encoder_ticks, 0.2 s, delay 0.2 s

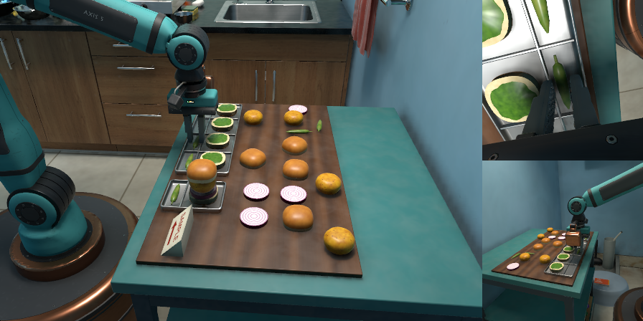R joints -5 -12 125 0 67 -86, 503 36 33, 0 0 -100, -100 -1 0, 18. Base. Camera 712 -794 518, -10 83 -55, 99 11 -1
1995,1911,3471,2047,2811,1072,18,0,0,2048

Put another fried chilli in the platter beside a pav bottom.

1993,1910,3445,2047,2833,1103,18,0,0,2048
